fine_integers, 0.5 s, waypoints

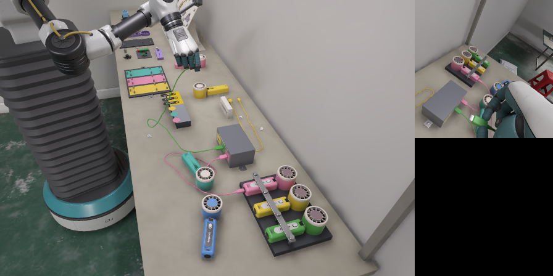R 395 -600 289, 19 -4 -98, -11 -99 2, 2, tips 18 34 106, 18 57 108, 6 45 63, -11 43 56, -22 42 51. Base. Camera -9 -1334 729, 40 64 -66, 85 -52 1
39472,-60027,28949,30959,-1692,2970,191,1778,3405,10616,1839,5716,10801,630,4475,6350,-1055,4315,5603,-2194,4190,5097,0,0,0

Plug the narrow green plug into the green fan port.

39558,-59878,28970,30976,-1690,2977,0,1787,3712,10505,1878,5311,10598,631,4476,6364,-1076,4346,5587,-2149,4188,5089,-286,-899,1
